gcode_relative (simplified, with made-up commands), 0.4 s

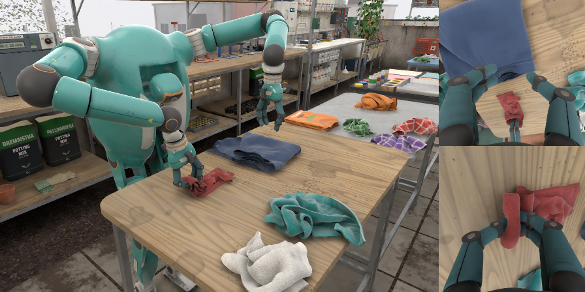R 396 -112 834, -2 29 -96, -6 95 29, 5, tips 0 -10 143, 12 13 145, -12 12 145. L 440 221 952, 0 0 -100, 97 -24 0, 49, tips 0 34 146, 12 -33 147, -12 -32 147. Base. Camera 1054 -641 1317, -65 65 -39, 71 71 -1

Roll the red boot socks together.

T1 G91 G1 X-0.2 Y5.3 Z13.6 A-7.0 B-0.7 C0.5 S0.0
T2 G91 G1 X0.0 Y0.0 Z0.0 A0.0 B0.0 C0.0 S49.1
